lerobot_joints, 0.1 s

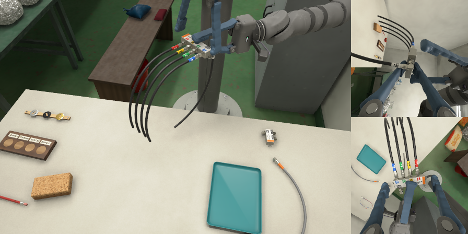R joints 101 5 -75 53 139 -141 -37, 642 -36 351, 6 -6 -100, -65 -76 1, 124. L joints 67 40 -74 101 -44 5 24, 636 -36 328, 47 -88 4, -3 3 100, 16. Camera 1228 13 753, -61 -13 -78, -16 99 -4
{"right_j1.pos": 100.7, "right_j2.pos": 4.7, "right_j3.pos": -75.1, "right_j4.pos": 52.9, "right_j5.pos": 138.8, "right_j6.pos": -140.8, "right_j7.pos": -36.9, "right_grip.pos": 100, "left_j1.pos": 66.8, "left_j2.pos": 39.7, "left_j3.pos": -74.1, "left_j4.pos": 101.2, "left_j5.pos": -43.8, "left_j6.pos": 4.7, "left_j7.pos": 23.7, "left_grip.pos": 13}

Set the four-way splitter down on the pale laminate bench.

{"right_j1.pos": 99.2, "right_j2.pos": 5.3, "right_j3.pos": -74.9, "right_j4.pos": 54.5, "right_j5.pos": 137.1, "right_j6.pos": -139.5, "right_j7.pos": -37.0, "right_grip.pos": 100, "left_j1.pos": 66.5, "left_j2.pos": 39.6, "left_j3.pos": -73.8, "left_j4.pos": 101.2, "left_j5.pos": -43.9, "left_j6.pos": 4.7, "left_j7.pos": 23.5, "left_grip.pos": 0}
